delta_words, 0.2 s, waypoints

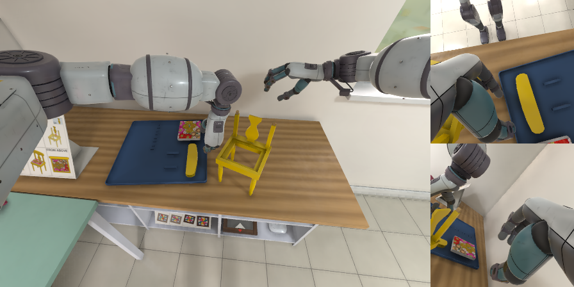R 237 366 638, -51 82 26, -82 -55 16, 50, tips 21 22 154, 30 93 155, 6 94 154. L -42 508 515, -30 79 53, -13 -59 80, 34, tips 22 -20 153, 22 -95 155, 8 -54 93. Base. Head 6 46. Camera 685, 0 72 69, 100 0 0

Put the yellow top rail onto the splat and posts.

R up 1 tipaway 0 open 1t500501499i500501500m500500500 L left 11 down 14 away 12 tipnear 2 ccw 12 tipright 6 open 1t500500500i500500500m500500500 B500500500
